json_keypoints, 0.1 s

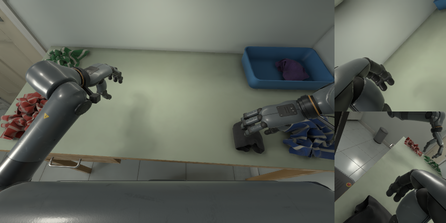R 312 -303 895, 1 6 -100, 2 100 6, 56, tips 17 11 124, 27 83 125, 6 83 124, -16 83 121. L 467 198 932, 15 -6 -99, -93 34 -16, 54, tips 17 -11 123, 27 -82 125, 6 -82 124, -16 -82 121. Base. Head 0 60. Camera 117 0 1369, 50 0 -87, 0 -100 0
{"right": {"points": [310.7, -310.9, 1014.4, 310.8, -341.1, 892.3, 312.5, -265.6, 897.0], "thumb": [17.0, 11.0, 123.6], "index": [26.8, 83.1, 125.0], "middle": [5.6, 83.1, 124.3], "ring": [-15.9, 83.5, 121.0]}, "left": {"points": [449.1, 204.8, 1050.1, 433.0, 210.2, 925.7, 501.9, 184.8, 937.9], "thumb": [17.1, -11.0, 123.2], "index": [26.8, -82.0, 124.6], "middle": [5.6, -81.8, 124.5], "ring": [-15.7, -81.9, 120.7]}, "base": [0.0, 0.0, 0.000], "head": [0.000, 1.051]}

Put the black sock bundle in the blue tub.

{"right": {"points": [308.8, -286.7, 998.5, 308.7, -332.7, 879.2, 310.7, -244.5, 877.8], "thumb": [17.0, 4.2, 123.5], "index": [27.4, 88.5, 124.8], "middle": [5.6, 89.3, 124.2], "ring": [-16.5, 89.8, 120.9]}, "left": {"points": [449.1, 205.0, 1050.1, 433.2, 210.3, 925.6, 501.8, 185.0, 937.8], "thumb": [17.2, -10.9, 123.3], "index": [26.4, -82.3, 124.5], "middle": [5.6, -81.2, 124.4], "ring": [-15.5, -82.0, 120.7]}, "base": [0.0, 0.0, 0.001], "head": [0.000, 1.050]}
